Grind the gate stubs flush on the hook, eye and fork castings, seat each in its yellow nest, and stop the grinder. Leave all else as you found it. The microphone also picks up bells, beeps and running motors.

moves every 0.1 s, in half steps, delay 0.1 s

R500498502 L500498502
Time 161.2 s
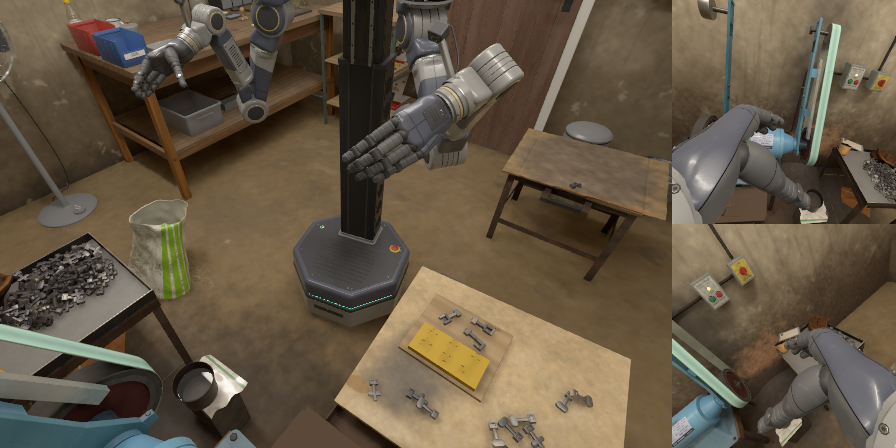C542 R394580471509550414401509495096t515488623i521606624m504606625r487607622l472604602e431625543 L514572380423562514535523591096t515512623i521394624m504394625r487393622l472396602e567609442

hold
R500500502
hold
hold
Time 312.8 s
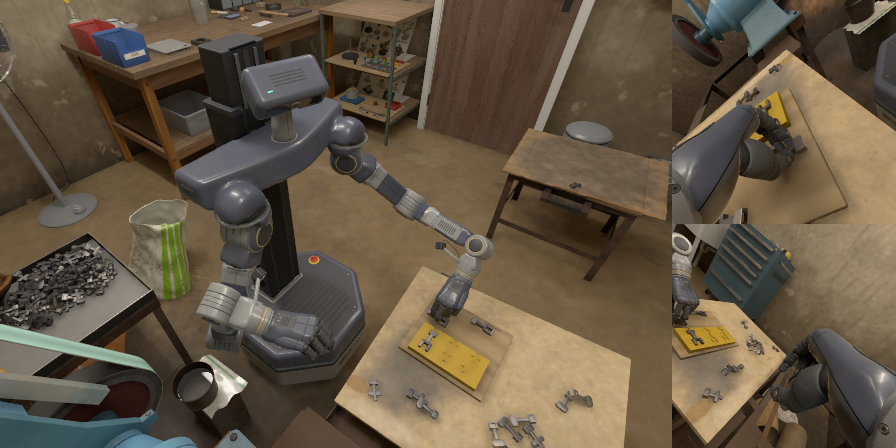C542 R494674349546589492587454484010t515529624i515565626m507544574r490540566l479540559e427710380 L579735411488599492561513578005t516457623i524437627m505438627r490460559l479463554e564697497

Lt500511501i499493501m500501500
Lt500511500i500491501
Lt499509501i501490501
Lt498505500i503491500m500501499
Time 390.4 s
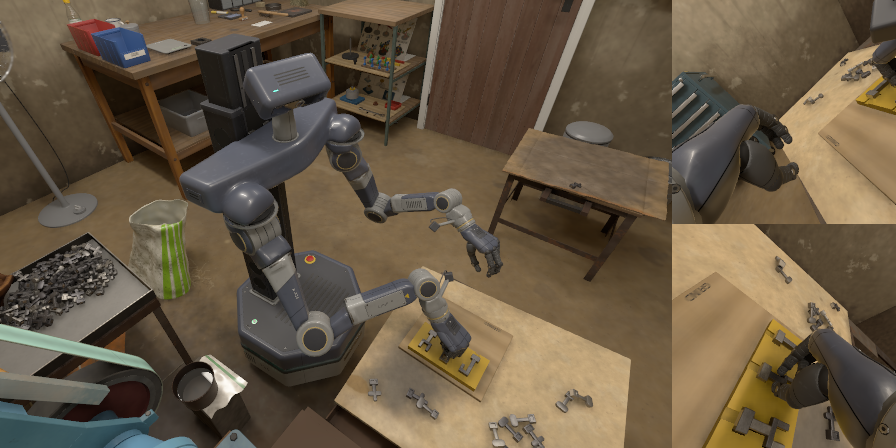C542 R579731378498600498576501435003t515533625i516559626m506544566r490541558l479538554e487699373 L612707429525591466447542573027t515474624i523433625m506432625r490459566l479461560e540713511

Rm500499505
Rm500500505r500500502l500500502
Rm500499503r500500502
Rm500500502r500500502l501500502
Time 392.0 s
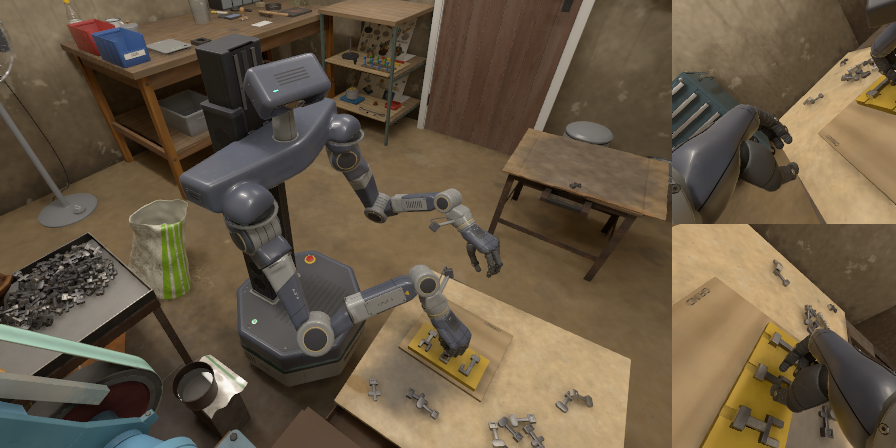C542 R579727379498600498576501435010t515529625i515565626m506543574r490540566l479539560e488698372 L612707429525591466447542573027t515474624i523433625m506432625r490459566l479461560e540713511

R487470515
R489482508
hold
hold
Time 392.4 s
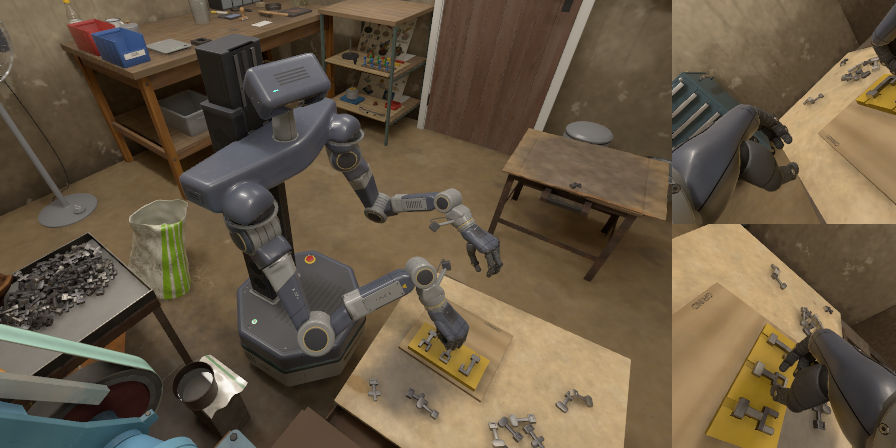C542 R577722381498600498576500435010t515529625i515565626m506543574r490540566l479539560e488698372 L612707429525591466447542573027t515474624i523433625m506432625r490459566l479461560e540713511

hold
hold
hold
hold
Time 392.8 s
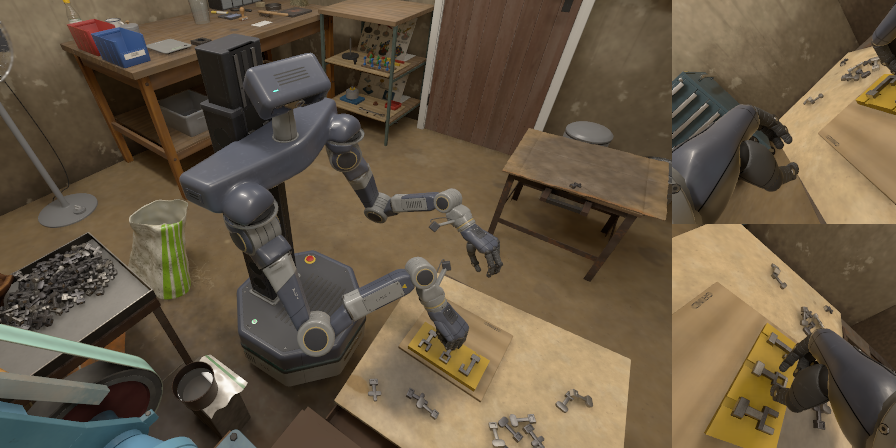C542 R577722381498600498576501435010t515529625i515565626m506543574r490540566l479539560e488698372 L612707429525591466447542573027t515474624i523433625m506432625r490459566l479461560e540713511

hold
hold
hold
R516498489502498498500
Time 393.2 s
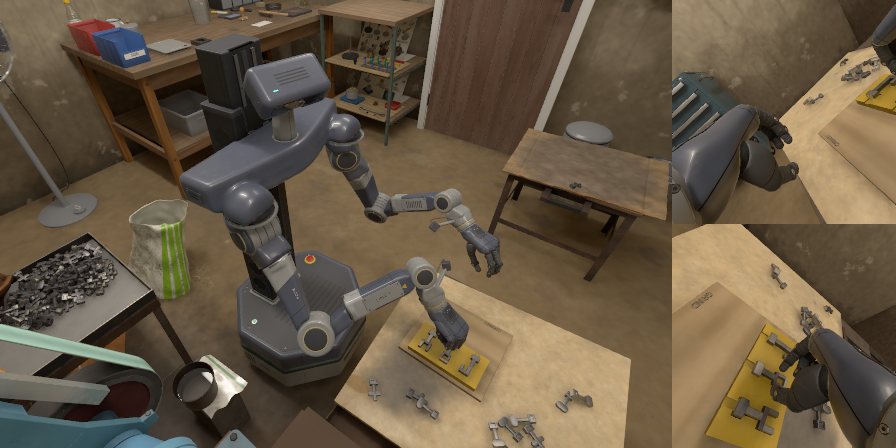C542 R577722381498600498576501435010t515529625i515565626m506543574r490540566l479539560e488698372 L612707429525591466447542573027t515474624i523433625m506432625r490459566l479461560e540713511

R532496475
R537498468502496498500e518478488
R537498468
R535496469502498498500
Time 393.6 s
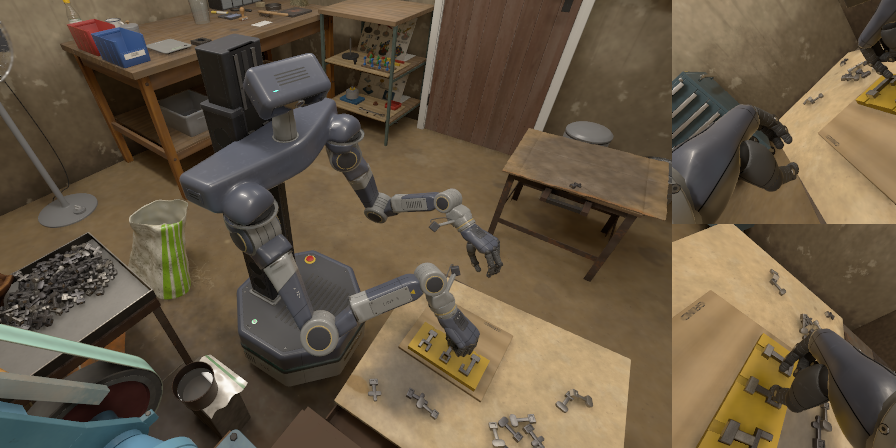C542 R583722375499600499578500437010t515529625i515565626m506543574r490540566l479539560e490695371 L612707429525591466447542573027t515474624i523433625m506432625r490459566l479461560e540713511

R533496473502498498500
R521498482
hold
hold
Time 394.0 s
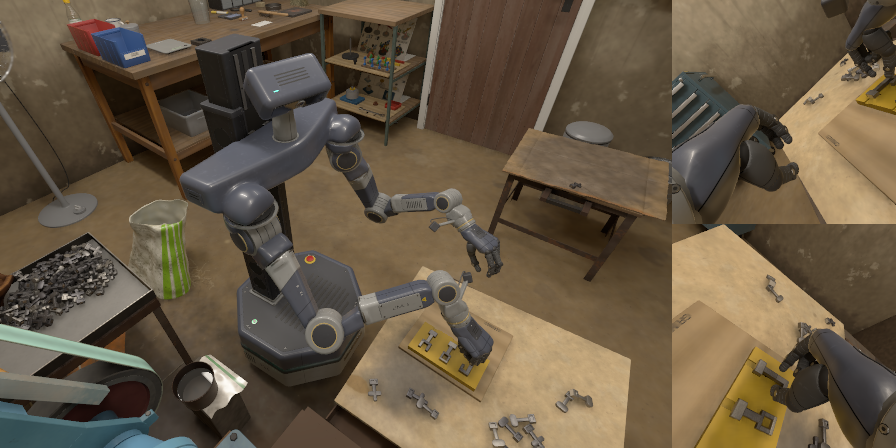C542 R589722370499600500578500438010t515529625i515565626m506543574r490540566l479539560e494691370 L612707429525591466447542573027t515474624i523433625m506432625r490459566l479461560e540713511

hold
hold
R509512492
R517524484500502498500
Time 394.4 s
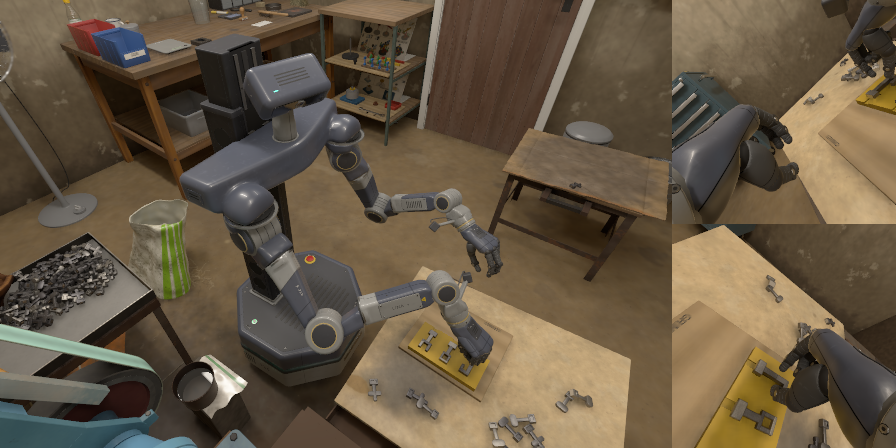C542 R589722371500600500578500438010t515529625i515565626m506543574r490540566l479539560e494691370 L612707429525591466447542573027t515474624i523433625m506432625r490459566l479461560e540713511

R514526489
R504520497
R498518500
R498516500
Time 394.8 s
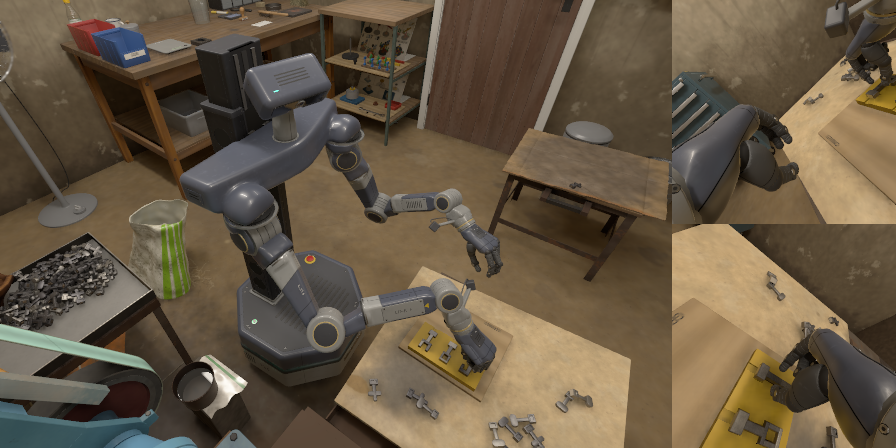C542 R592728369500600500578500437010t515529625i515565626m506543574r490540566l479539560e495692371 L612707429525591466447542573027t515474624i523433625m506432625r490459566l479461560e540713511

R498514500
R498510500
hold
R500500500
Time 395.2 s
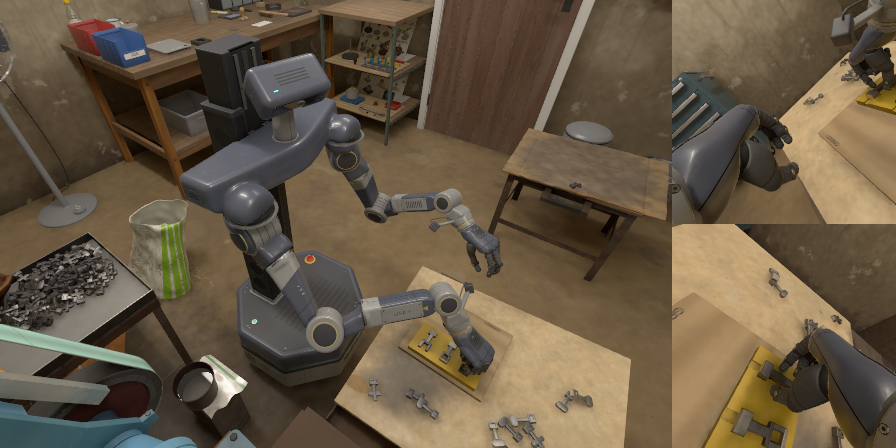C542 R592730369500600500578499437010t515529625i515565626m506543574r490540566l479539560e494693372 L612707429525591466447542573027t515474624i523433625m506432625r490459566l479461560e540713511

hold
hold
R498498500t500504500i500496500
Rt501506500i501494500
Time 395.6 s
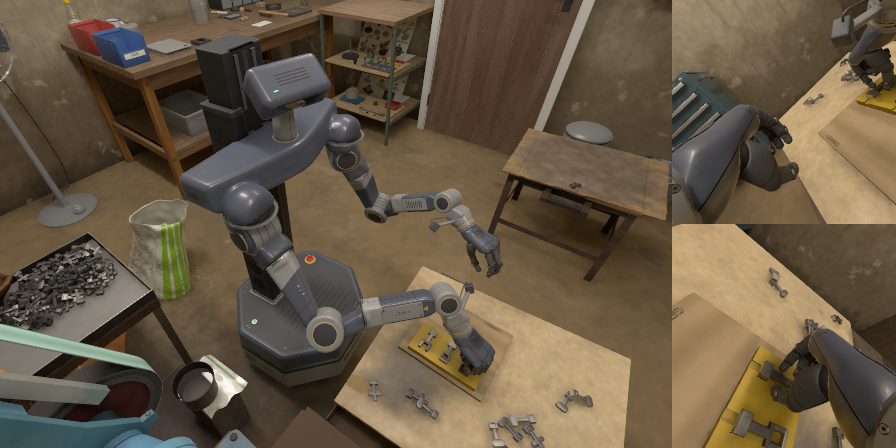C542 R592731368500600500578499437010t515529625i515565626m506543574r490540566l479539560e494693372 L612707429525591466447542573027t515474624i523433625m506432625r490459566l479461560e540713511

Ri501494500
Rt500505500i501494500
Rt500505500i500498500
Rt500505500
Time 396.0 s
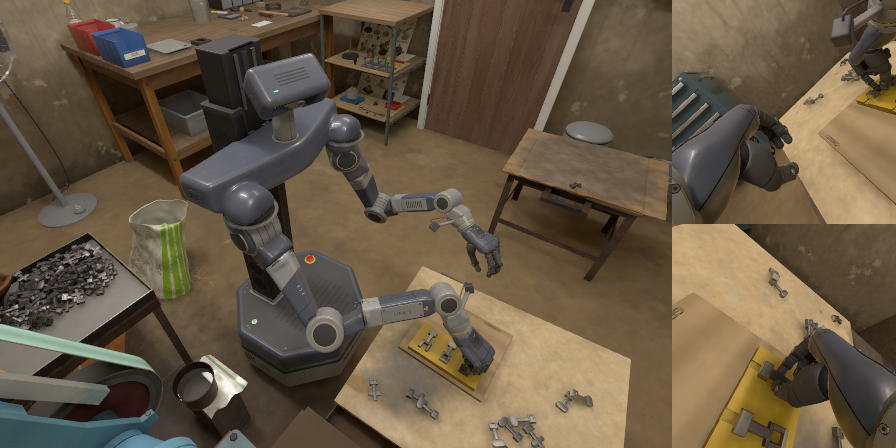C542 R592731368501600500578499437001t515536625i516559626m506543574r490540566l479539560e494693372 L612707429525591466447542573027t515474624i523433625m506432625r490459566l479461560e540713511

Rt500502499i500495499
Rt501508497i502488497m500500498r500500499l500501499
Rt501514495i503483494m500500497r500500497l501500497
Rt501518493i503481492m500500497l501500497
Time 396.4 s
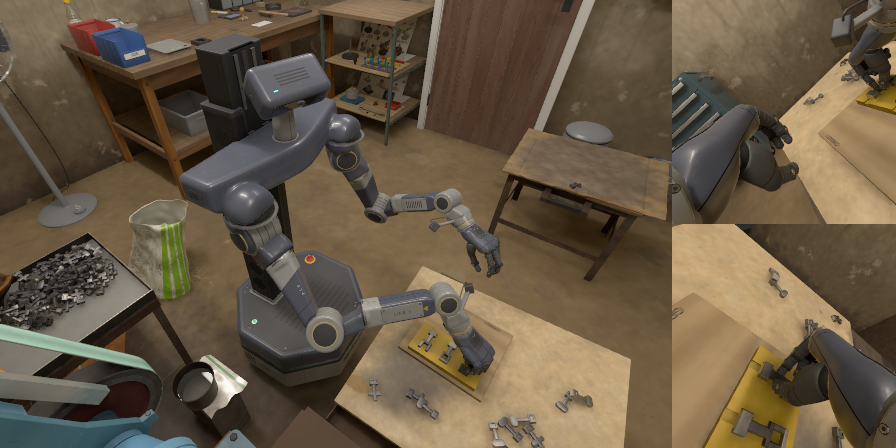C542 R592731368501600500578499437000t515537625i516557626m506543573r490540565l479539559e494693372 L612707429525591466447542573027t515474624i523433625m506432625r490459566l479461560e540713511

Rt502519493m500500497r500500497l501500497
Ri503483493m500500497r500500497l501500497
Rt502518493m500500497r500500497
Rm500500497r500500497l500500498
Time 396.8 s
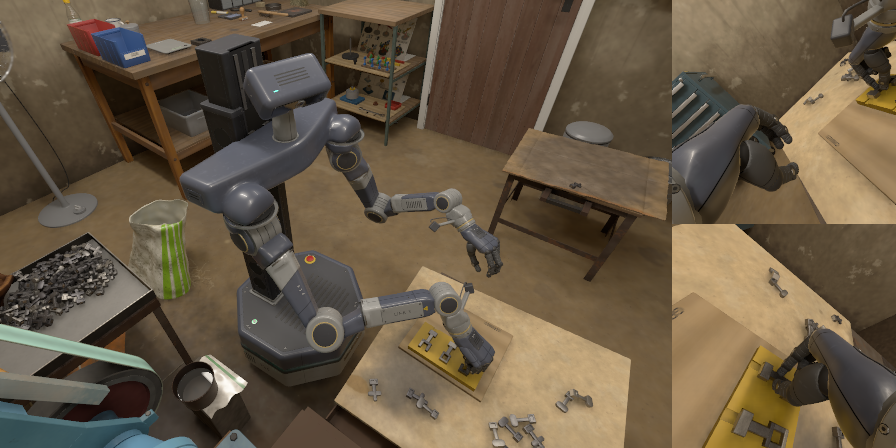C542 R592731368500600500578499437000t515537624i516556626m507544570r491540562l479539556e494693372 L612707429525591466447542573027t515474624i523433625m506432625r490459566l479461560e540713511

hold
Ri503482493m500500497r500501498l501499500
hold
hold
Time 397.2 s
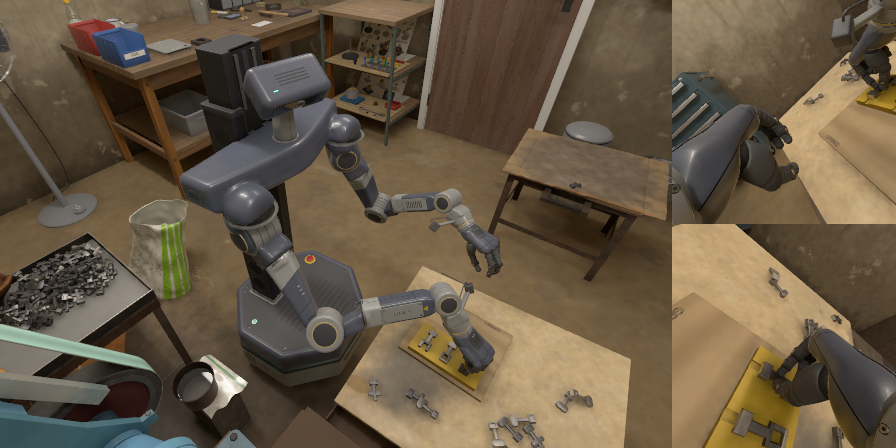C542 R592731368501600500578499437000t515537624i516556626m507544566r491540559l480539554e494693372 L612707429525591466447542573027t515474624i523433625m506432625r490459566l479461560e540713511

hold
hold
hold
hold
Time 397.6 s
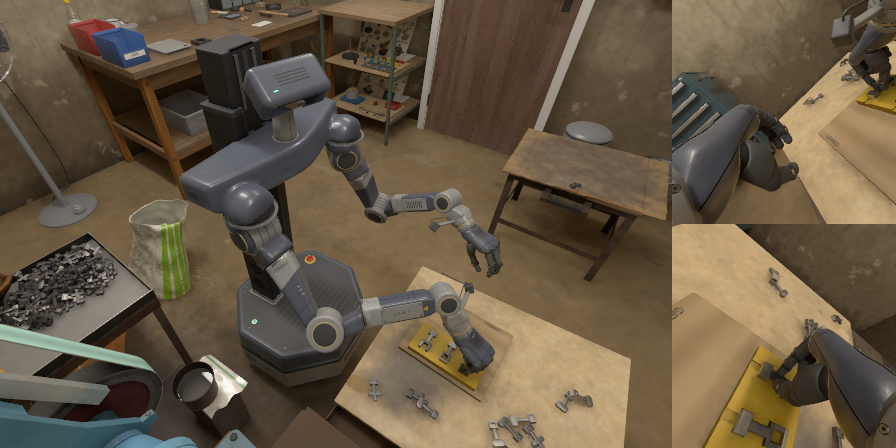C542 R592731368501600500578499437000t515537624i516556626m507544565r491540558l480538554e494693372 L612707429525591466447542573027t515474624i523433625m506432625r490459566l479461560e540713511

hold
hold
hold
hold
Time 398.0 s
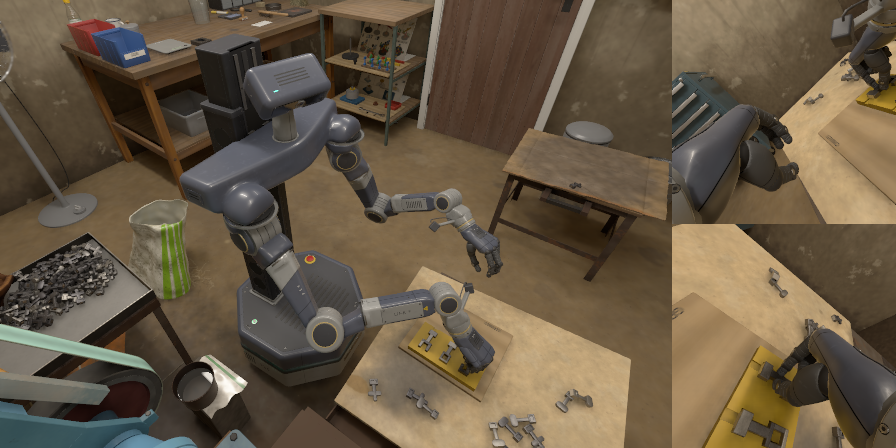C542 R592731368501600500578499437000t515537624i516556626m507544565r491540558l480538554e494693372 L612707429525591466447542573027t515474624i523433625m506432625r490459566l479461560e540713511

hold
hold
hold
R498496500502502500500
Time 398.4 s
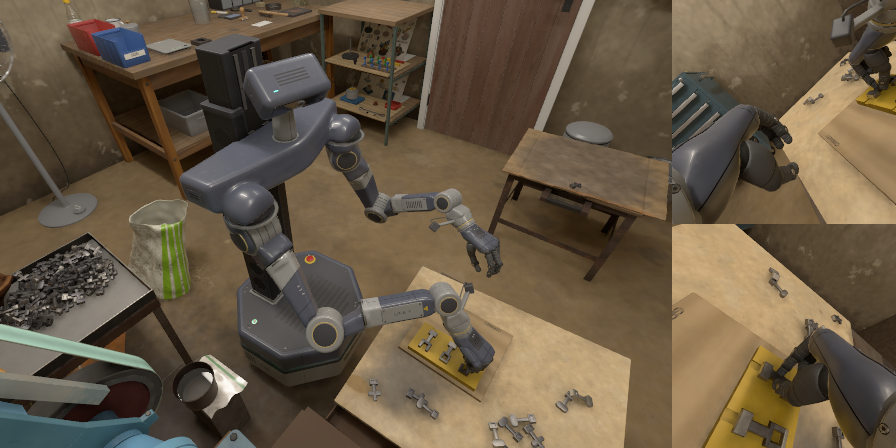C542 R592731368501600500578499437000t515537624i516556626m507544565r491540558l480538554e494693372 L612707429525591466447542573027t515474624i523433625m506432625r490459566l479461560e540713511

R500496498
R501496496500502500500
hold
hold
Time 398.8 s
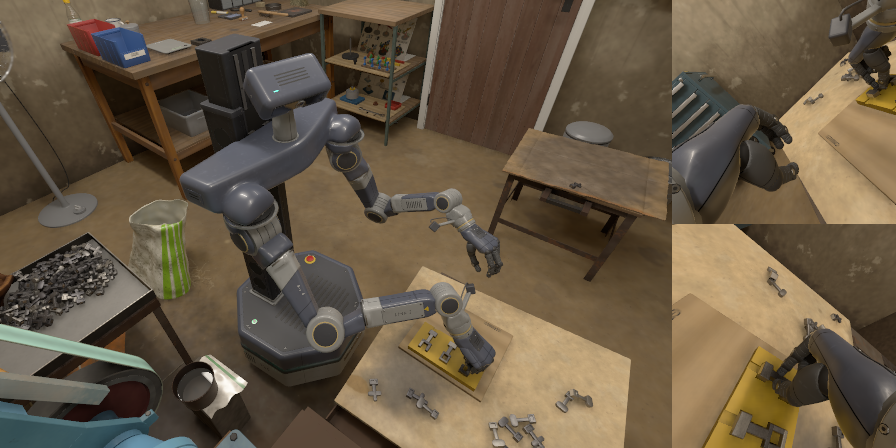C542 R592730368500600500577500436000t515537624i516557626m507544565r491540558l480538554e494693372 L612707429525591466447542573027t515474624i523433625m506432625r490459566l479461560e540713511

R498500500
hold
R498500500
R498500500
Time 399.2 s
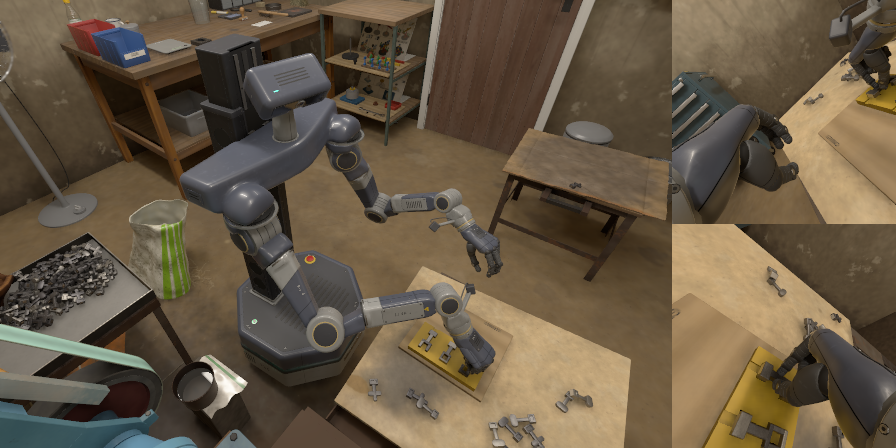C542 R592731368500600500577500436000t515537624i516557626m507544565r491540558l480538554e494693372 L612707429525591466447542573027t515474624i523433625m506432625r490459566l479461560e540713511

R500502500
hold
R498500500
hold
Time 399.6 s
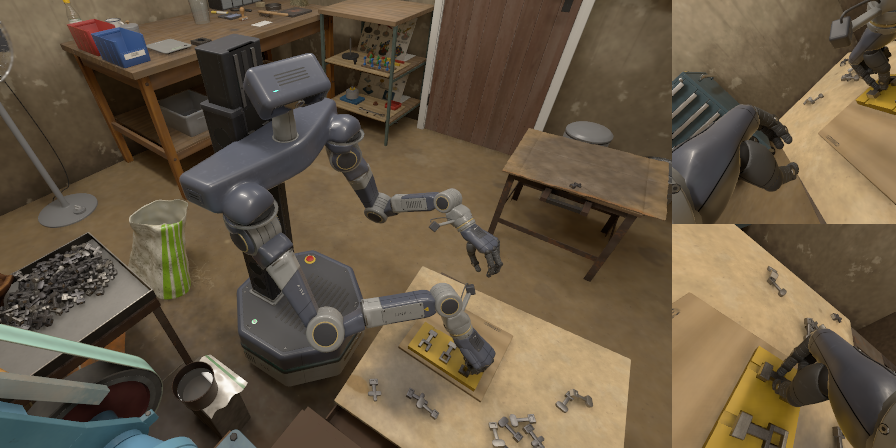C542 R592731368500600500577500436000t515537624i516556626m507544565r491540558l480538554e494693372 L612707429525591466447542573027t515474624i523433625m506432625r490459566l479461560e540713511

hold
hold
hold
Rt501510497i502490497l499500500
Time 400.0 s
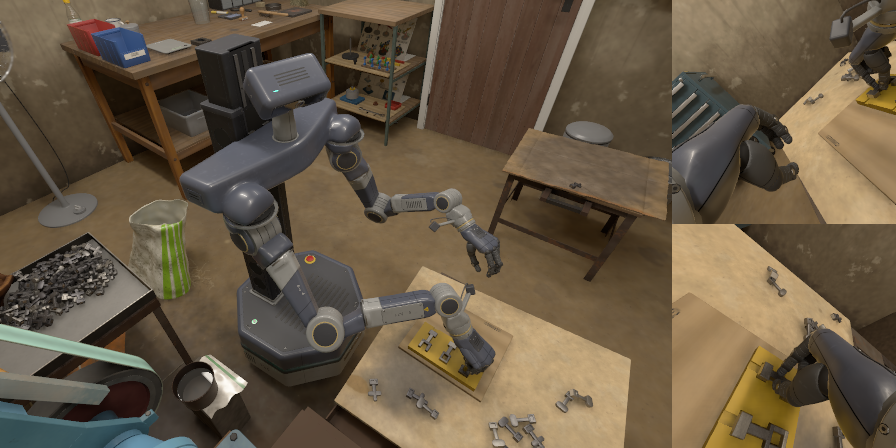C542 R592731368501600500577500436000t515537624i516556626m507544565r491540558l480538554e494693372 L612707429525591466447542573027t515474624i523433625m506432625r490459566l479461560e540713511

Rt500501500i500499500l500500501
Rt500499500i500501500l501500500
Rt500498500i499503500l501500500
Rt500497500i499504500
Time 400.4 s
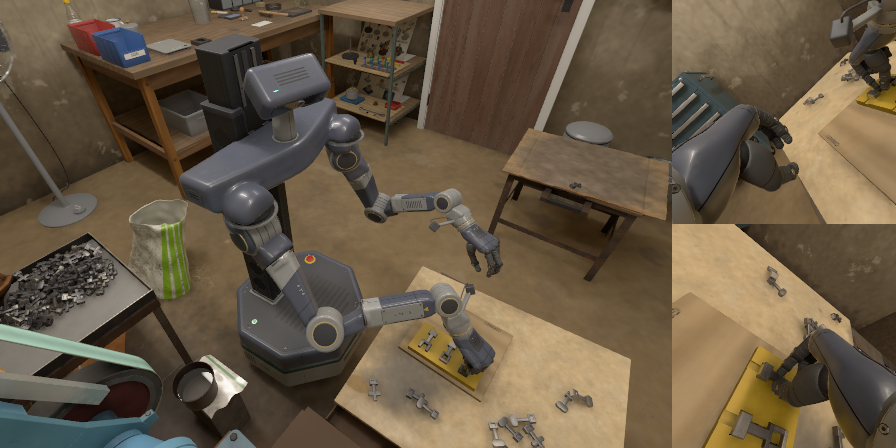C542 R592731368500600500577500436000t515535625i516557626m507544565r491541558l480538554e494693372 L612707429525591466447542573027t515474624i523433625m506432625r490459566l479461560e540713511

Rt500493500i499509500m500500502r500500502l500500501
Rt500492500i499510500m500501504r500499504l500500503
Rt500492499i499510499m500500504
Rt500494499m500501504
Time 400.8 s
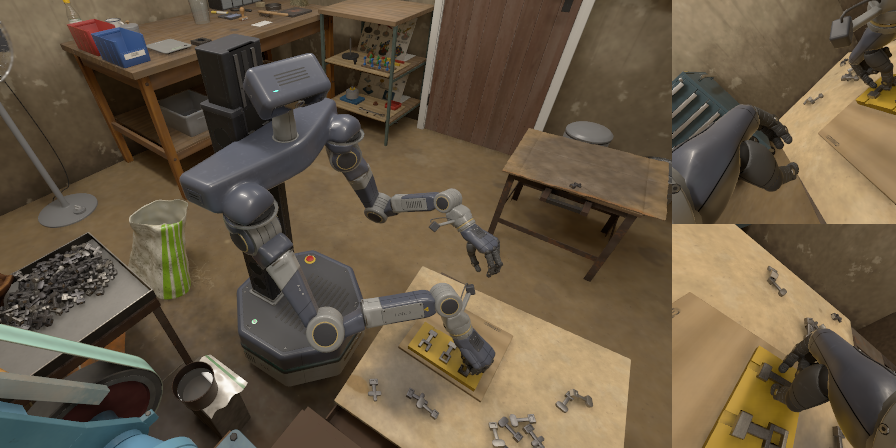C542 R592731368500600500577500436010t515529624i515565625m507544568r491540561l479538556e494693372 L612707429525591466447542573027t515474624i523433625m506432625r490459566l479461560e540713511

Rm500500502r499500502l500500501
Rt500501500m499500505r499501504l500501503
Rt501510499i501494499m499499502r499501502l500501501
Rt502516497i502487498m500500498r500501498l500501499
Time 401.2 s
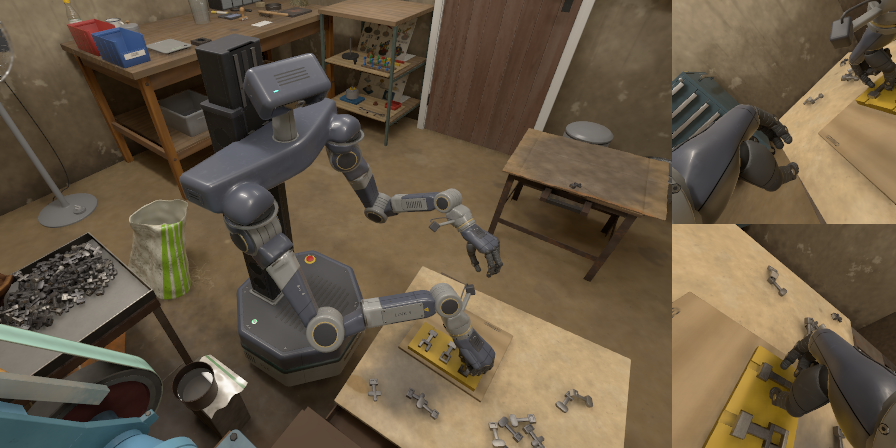C542 R592731368500600500577500436016t515526624i515569624m506544573r490540565l479538559e494693372 L612707429525591466447542573027t515474624i523433625m506432625r490459566l479461560e540713511

Rt501517496i502485497m500500497l501500497
Rt501511497i502489497m500500497r500500497l501501497
R500496500i501494498m500500497r500500497
R500486500t500499501i499502501m500500497l500500498
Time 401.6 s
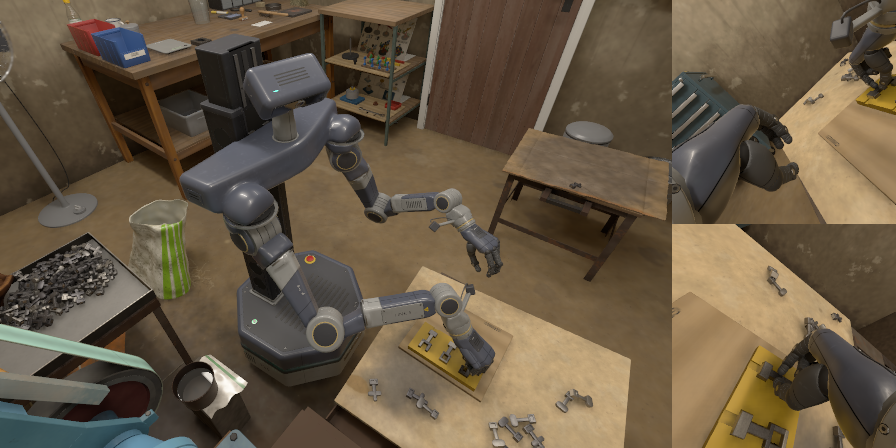C542 R592731368500600500577500436000t516538622i517558623m506544569r490541561l479540556e494693372 L612707429525591466447542573027t515474624i523433625m506432625r490459566l479461560e540713511

R498478500t500497502i499505502m500500497r500501497l500500498
R495474505t499488503i498510503m500500503r500500503l500500502
R489472508t499490502l500499503e500492492
R484468511
